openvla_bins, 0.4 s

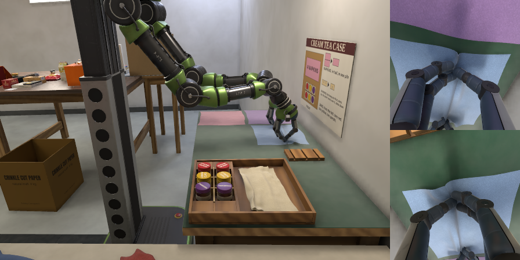R 393 34 1176, 5 94 35, -99 -1 16, 0, tips 0 -5 142, 12 2 146, -12 9 142. L 409 -30 1340, 5 94 35, 100 -4 -4, 0, tips 0 6 143, 12 -10 143, -12 -3 146. Base. Camera 487, -5 -93 -35

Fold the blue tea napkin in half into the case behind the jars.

128 128 128 128 128 128 107 128 91 136 128 164 135 128 152 132 128 128 128 128 128 128 102 128 164 137 128 104 132 128 92 135 128 128 128
